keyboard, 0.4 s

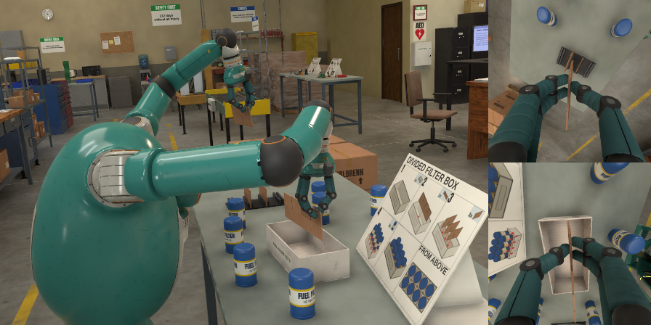R 148 404 1160, -5 100 -8, -96 -7 -27, 0, tips 0 -6 145, 12 9 146, -12 9 146. L -12 205 1696, 19 97 14, -83 23 -50, 0, tips 0 8 145, 12 -7 146, -12 -7 146. Base. Camera 576, -2 23 97, 100 7 0

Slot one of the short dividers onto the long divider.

R> d3 f9 i1 e1 l1
